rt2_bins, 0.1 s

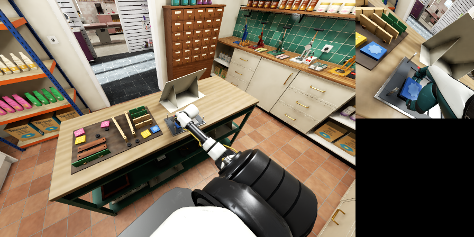R 481 -433 49, 0 0 -100, 97 -24 0, 51, tips 14 14 124, 24 80 125, 6 80 125, -10 43 56, -22 42 51. Base. Head -40 46. Camera 54 -57 693, 53 -45 -72, -64 -77 0

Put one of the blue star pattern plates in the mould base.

0 128 128 125 128 128 128 159 128 128 128 128 128 128 128 128 128 128 128 128 128 128 128 128 128 128 128 128
